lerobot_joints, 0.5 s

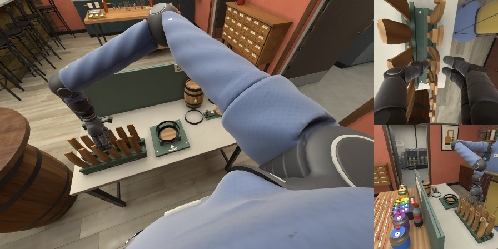R joints 96 5 -112 91 -68 16 7, 685 146 223, -17 3 -98, -97 19 18, 32, tips 0 -28 177, 15 27 178, -15 27 178. Torso joints 880. Base. Camera 125 -40 889, 54 -31 -79, -50 -87 0
{"j1.pos": 96.1, "j2.pos": 5.2, "j3.pos": -112.0, "j4.pos": 90.8, "j5.pos": -67.7, "j6.pos": 15.6, "j7.pos": 6.5, "grip.pos": 21, "thumb_x.pos": 0.0, "thumb_y.pos": -28.1, "thumb_z.pos": 176.8, "index_x.pos": 15.2, "index_y.pos": 26.6, "index_z.pos": 177.8, "middle_x.pos": -15.2, "middle_y.pos": 26.5, "middle_z.pos": 178.1, "t1.pos": 880.0, "forward.pos": 0.0, "left.pos": 0.0, "turn_left.pos": 0.0}

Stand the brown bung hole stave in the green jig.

{"j1.pos": 94.0, "j2.pos": 5.0, "j3.pos": -112.8, "j4.pos": 91.0, "j5.pos": -66.7, "j6.pos": 13.2, "j7.pos": 7.0, "grip.pos": 13, "thumb_x.pos": 0.0, "thumb_y.pos": -19.7, "thumb_z.pos": 176.7, "index_x.pos": 15.2, "index_y.pos": 20.1, "index_z.pos": 177.9, "middle_x.pos": -15.2, "middle_y.pos": 20.0, "middle_z.pos": 178.2, "t1.pos": 880.2, "forward.pos": -0.1, "left.pos": 0.0, "turn_left.pos": 0.0}
